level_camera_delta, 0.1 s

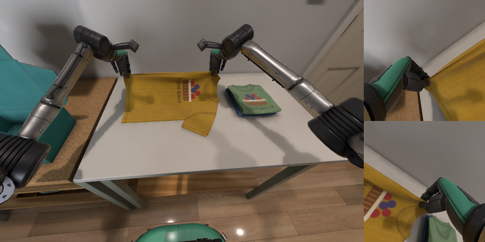R 144 301 572, -1 98 18, -6 -18 98, 0, tips 14 35 125, 19 49 125, 5 50 127, -12 47 122, -28 49 109. L -235 299 541, -1 98 18, 6 18 -98, 0, tips 15 -36 125, 22 -49 125, 2 -47 125, -12 -47 122, -28 -49 109. Base. Camera 421, 1 75 66, 100 -1 0

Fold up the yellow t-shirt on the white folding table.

R499484502503499500500t503530487i500484493m500489495r500501500l500500500 L498484502503500500500t503470487i498514494m502507496l500500500 B500500500
